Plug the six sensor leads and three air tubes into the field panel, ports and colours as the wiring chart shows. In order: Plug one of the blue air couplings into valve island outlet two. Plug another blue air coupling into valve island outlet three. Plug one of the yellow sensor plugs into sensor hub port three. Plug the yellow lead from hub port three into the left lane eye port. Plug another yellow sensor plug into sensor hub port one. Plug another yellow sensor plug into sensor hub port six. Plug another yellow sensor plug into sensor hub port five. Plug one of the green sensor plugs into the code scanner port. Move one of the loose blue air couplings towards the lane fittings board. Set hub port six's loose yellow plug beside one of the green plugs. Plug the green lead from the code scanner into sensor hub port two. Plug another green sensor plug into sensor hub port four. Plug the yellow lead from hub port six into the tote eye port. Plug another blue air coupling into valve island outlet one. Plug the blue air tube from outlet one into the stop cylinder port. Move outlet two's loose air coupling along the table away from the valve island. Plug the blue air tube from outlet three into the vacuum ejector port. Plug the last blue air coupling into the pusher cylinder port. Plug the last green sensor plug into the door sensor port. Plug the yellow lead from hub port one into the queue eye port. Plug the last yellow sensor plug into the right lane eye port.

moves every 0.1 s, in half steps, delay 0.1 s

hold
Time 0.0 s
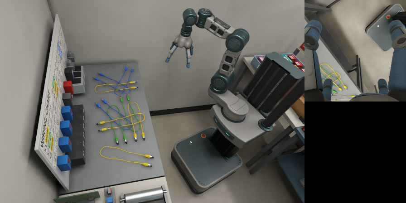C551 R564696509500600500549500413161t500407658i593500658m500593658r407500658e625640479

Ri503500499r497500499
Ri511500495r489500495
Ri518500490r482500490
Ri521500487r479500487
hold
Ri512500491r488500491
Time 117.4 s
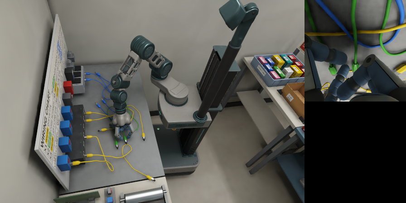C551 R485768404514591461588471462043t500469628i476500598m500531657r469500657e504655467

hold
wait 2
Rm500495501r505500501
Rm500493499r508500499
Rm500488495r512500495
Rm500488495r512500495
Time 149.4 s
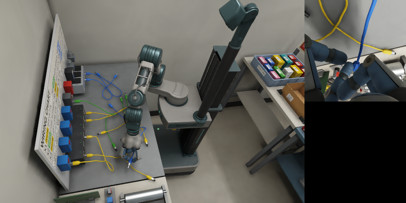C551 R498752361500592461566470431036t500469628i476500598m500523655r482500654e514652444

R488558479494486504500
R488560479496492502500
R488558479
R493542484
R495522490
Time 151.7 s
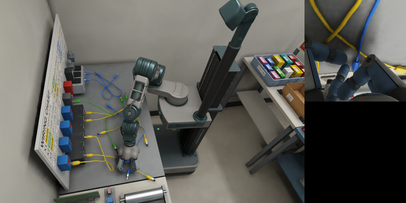C551 R496766355500591458570470435043t500469628i476500598m500530657r470500658e510659434

R521422543504524500500
R516428559506530498500
R507438572506534498500
R492452581506536500500
R480462584506538500500
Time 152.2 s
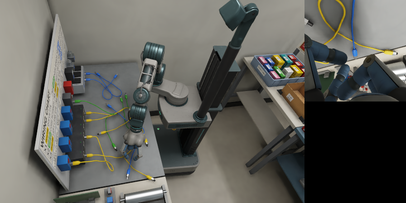C551 R500747368492592462553472420043t500469628i476500598m500530657r470500658e518648451

R470470584506538500500
R466476583504538500500
R464480583502538500500
R460484583502538502500
R453490577502538502500
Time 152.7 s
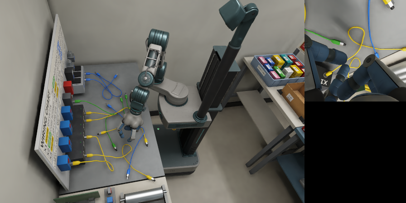C551 R492739390480593469522474406043t500469628i476500598m500530657r470500658e523642470

R445500570500538502500
R434516555500538504500
R427530539500536504500
R423544521498536504500
R426552509496534504500
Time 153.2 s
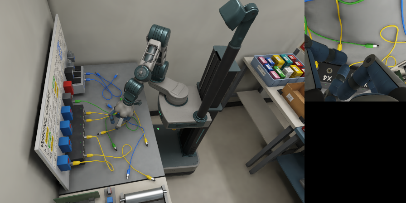C551 R475741407469593478488474404043t500469628i476500598m500530657r470500658e523642475

R436554504496530506500
R450552501496524506500e473526456
R470536500498516504500e486522475
R486518501498510502500e493512486
R496506498
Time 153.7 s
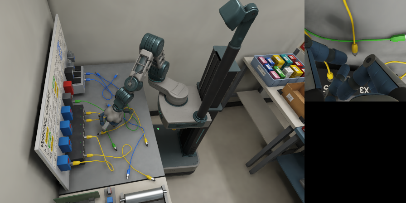C551 R460754409461591485465471411043t500469628i476500598m500530657r470500658e515648463

hold
hold
hold
R504520502500496500500
R504540504500494500500
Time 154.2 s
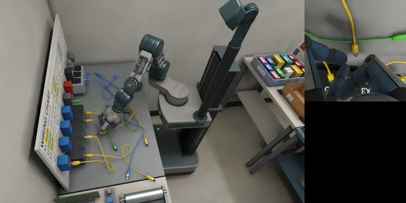C551 R459755409460591485465470411043t500469628i476500598m500530657r470500658e515648463

R504550504500494500500
R502550502500494500500
R500538502
R498524500
R498514500
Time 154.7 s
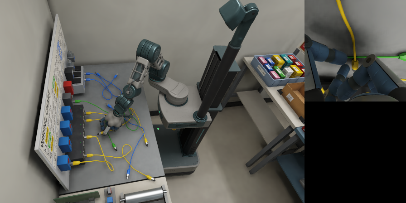C551 R460767410461591484469470410043t500469628i476500598m500530657r470500658e512652458

R498508500
R500504500
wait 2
Rm500495501r505500501
Rm500492499r508500499
Rm500488495r512500495
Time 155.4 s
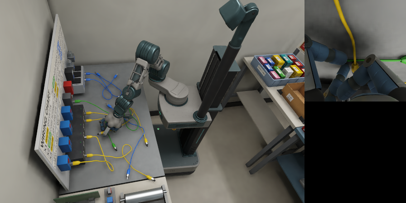C551 R460769409461591483469470410042t500469628i476500598m500529657r471500658e511653456

Rm500488495r512500495
Rm500488494r512500495
Rm500488494r512500494
hold
hold
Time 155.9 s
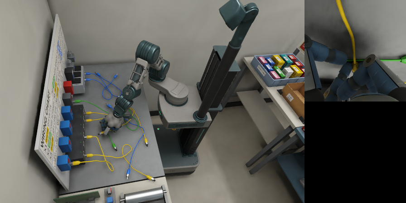C551 R460769409461591483469470410033t500469628i476500598m500520654r478500656e511653456

Rr511500495
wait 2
R506482500
R514466499
R524464496500496500500
R530472492502492500500
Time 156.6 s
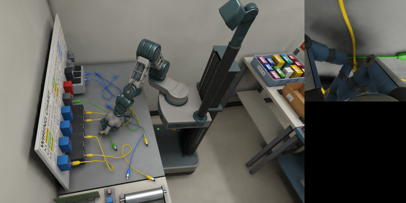C551 R461765409461591483469470410032t500469628i476500598m500520654r478500655e513651458

R529484488502486498500
R527492490504478498500
R526496492504472496500
R524496492504468496500
R522496494502466496500
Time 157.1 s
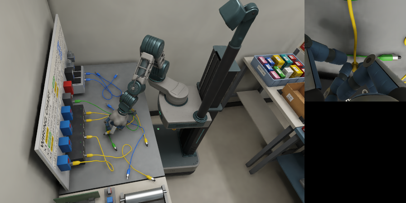C551 R469761407466592479484473405032t500469628i476500598m500520654r478500655e516648462

R522496494502464496500
R522498494502464496500
R524500496502464496500
R524500498500464498500
R522500500498464498500
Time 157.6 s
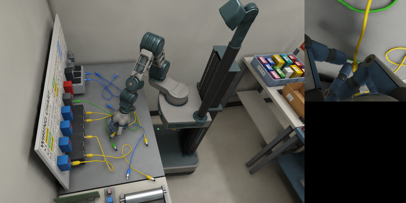C551 R476760405478593471518475405032t500469628i476500598m500520654r478500655e516647467

R522500500498464498500
R524502502498464500500
R524504502498464500500
R522506502496464500500
R520510503496464500500
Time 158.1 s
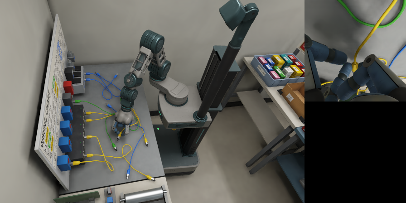C551 R482761405488593464546473415032t500469628i476500598m500520654r478500655e515646469

R520514503496466500500
R516518503494472500500
R512524503494478500500
R508524503498484500500
R504522502498490500500e491516493
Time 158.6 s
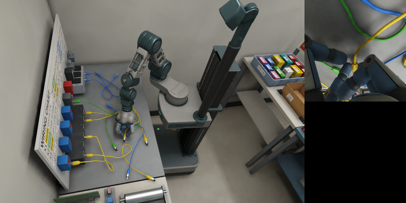C551 R487765405498591458568471433032t500469628i476500598m500520654r478500655e512648469

R502512500
hold
hold
hold
Rm500505499r495500499
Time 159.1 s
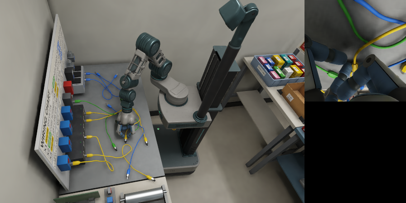C551 R488768406500591458571470437032t500469628i476500598m500520654r478500655e510651468

hold
Rm500505499r495500499
Rm500505499r494500499
Rm500507502r495500502
Rm500504503
